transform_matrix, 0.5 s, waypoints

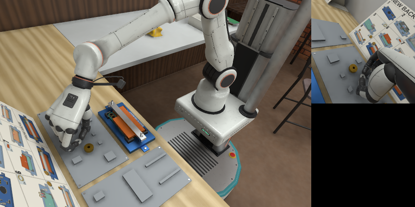R 702 -63 9, 5 2 -100, 87 50 5, 4, tips 25 47 154, 26 83 156, 9 62 93, -14 58 82, -31 59 75. Base. Camera 837 396 616, -53 -52 -67, -77 63 12
matrix: -0.497 0.867 0.045 0.702 0.868 0.496 0.024 -0.063 -0.002 0.051 -0.999 0.009; gripper: 0.004; thumb: 0.025 0.047 0.154; index: 0.026 0.083 0.156; middle: 0.009 0.062 0.093; ring: -0.014 0.058 0.082; little: -0.031 0.059 0.075
base: 0.000 0.000 0.000

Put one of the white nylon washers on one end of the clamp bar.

matrix: -0.392 0.919 0.050 0.665 0.920 0.391 0.018 -0.079 -0.003 0.053 -0.999 0.063; gripper: 0.000; thumb: 0.025 0.050 0.153; index: 0.026 0.079 0.155; middle: 0.009 0.064 0.092; ring: -0.015 0.060 0.081; little: -0.030 0.059 0.074
